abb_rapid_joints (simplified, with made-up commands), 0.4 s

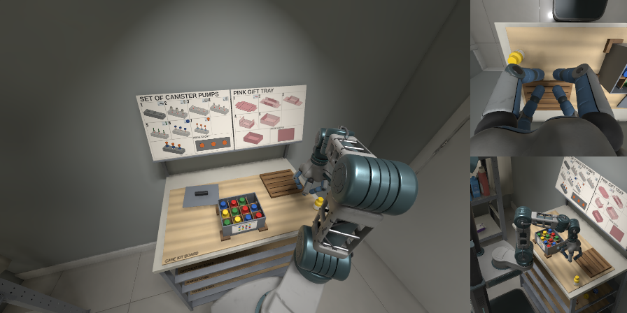R joints 53 -22 -6 116 -3 69 -73, 417 -274 168, 3 1 -100, 69 72 3, 30, tips 0 -24 157, 24 0 157, 0 24 157, -24 0 157. Torso joints 578. Base. Camera 24 143 705, 78 -18 -60, -22 -97 0
MoveAbsJ [53.0,-22.4,-6.2,116.4,-3.5,68.7,-73.4], v10, fine, tool0;
g_MoveTo 29.5;
Set_thumb [0.0,-24.1,156.8];
Set_index [24.2,0.0,157.0];
Set_middle [0.0,24.4,156.9];
Set_ring [-24.4,0.0,157.2];
Set_torso [577.9];
Set_base [0.0,0.0,0.0];

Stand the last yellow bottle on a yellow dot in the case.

MoveAbsJ [58.6,-19.3,4.6,109.8,0.3,65.3,-85.1], v300, fine, tool0;
g_MoveTo 29.6;
Set_thumb [0.0,-24.2,156.8];
Set_index [23.5,0.0,156.9];
Set_middle [0.0,24.1,156.9];
Set_ring [-24.6,0.0,157.1];
